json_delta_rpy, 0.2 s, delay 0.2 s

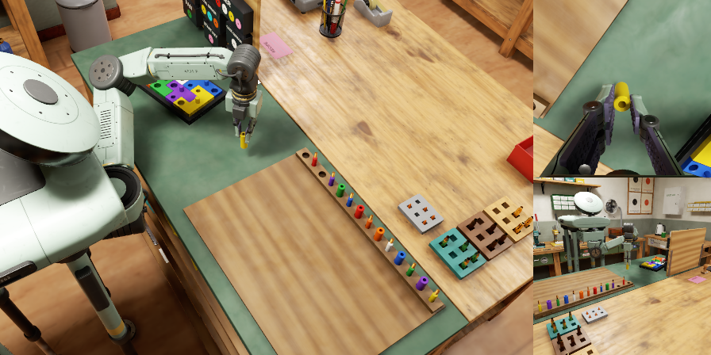R 621 76 1006, 0 -1 -100, -65 76 -1, 18. Base. Camera 130 -726 2079, 35 48 -81, 84 -54 4

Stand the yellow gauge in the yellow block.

{"arm": {"position": {"x": -15.5, "y": 57.0, "z": 0.9}, "rotation": {"roll": -0.2, "pitch": -0.1, "yaw": 5.7}, "grip": 0.08}}
